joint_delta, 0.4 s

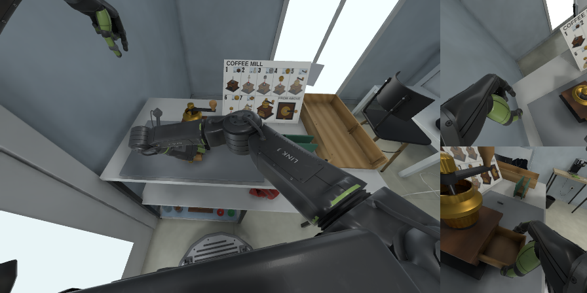R joints 80 -16 -101 60 -115 115 5, 488 41 62, 39 -9 -92, -22 -98 0, 82, tips 14 0 124, 24 96 125, 6 97 125, -10 42 56, -22 42 51. L joints 110 26 -78 54 -99 82 -162, 652 193 396, -1 0 -100, -98 18 1, 19, tips 15 -23 124, 15 -71 125, 6 -44 74, -10 -40 66, -21 -39 60. Torso joints 357. Base. Camera 98 -11 559, 61 -11 -78, -18 -98 0

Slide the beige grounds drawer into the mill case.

R500490499474500497492486t502520501i500490501m500491500r500500500l501500500 L500500500500500500500499t500500500i500500500m500501500r500500499l500500500 B500500500
